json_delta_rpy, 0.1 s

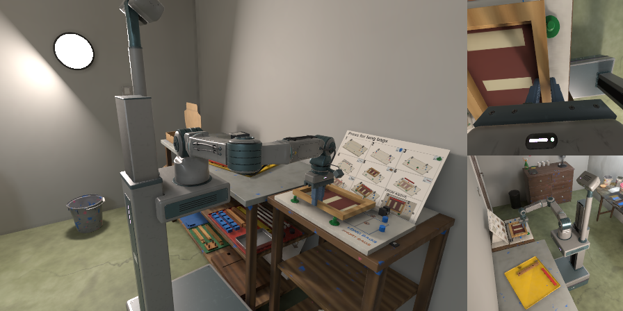R 401 -380 57, 0 0 -100, -100 7 0, 19. Base. Camera -377 -947 522, 54 79 -29, 82 -57 -1

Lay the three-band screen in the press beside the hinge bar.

{"arm": {"position": {"x": 0.2, "y": -0.3, "z": -6.3}, "grip": 0.00}}
